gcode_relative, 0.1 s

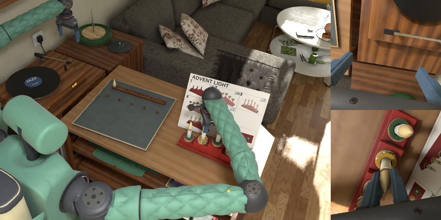R 749 -376 150, -1 0 -100, 78 63 0, 18. L 860 545 290, 0 0 -100, 0 100 0, 110. Camera -398 -708 1361, 66 32 -69, 49 -87 6

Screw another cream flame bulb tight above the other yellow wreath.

T1 G91 G1 X0.0 Y0.6 Z-0.3 A0.2 B0.1 C-11.2 S8.6
